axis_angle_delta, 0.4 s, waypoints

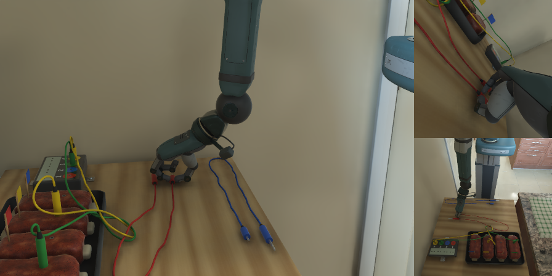R 558 -194 3, 9 -27 -96, 99 -9 12, 1, tips 18 34 106, 18 57 107, 7 44 70. Base. Camera 583 795 444, -10 -94 -32, -99 11 0

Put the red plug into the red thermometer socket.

position: -1.5 0.6 -0.1; rotation: 0.67 0.51 -0.54 11.3; gripper: 0.0; thumb: 0.1 0.7 -0.3; index: 0.1 -0.6 -0.3; middle: 0.0 0.0 -0.4
base: 0.0 0.0 0.0
